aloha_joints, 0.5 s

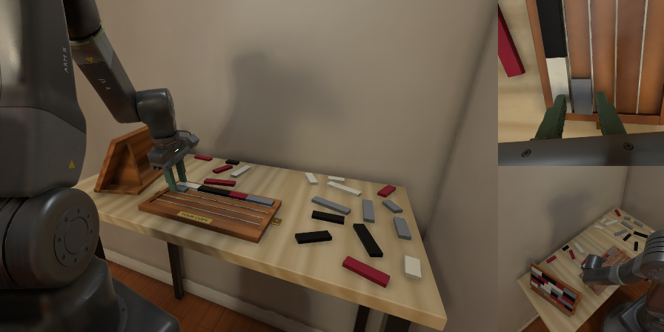R joints -32 26 113 -8 31 121, 431 137 36, 18 2 -98, -97 -14 -18, 35. Torso joints 408. Base. Camera -20 -363 342, 80 47 -37, 51 -86 0
[-0.560, 0.458, 1.974, -0.147, 0.547, 2.111, 0.32, 0.408, 0.000, 0.000, 0.000]

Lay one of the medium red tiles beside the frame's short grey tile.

[-0.547, 0.539, 1.696, -0.123, 0.741, 1.616, 0.77, 0.408, 0.000, 0.000, 0.000]
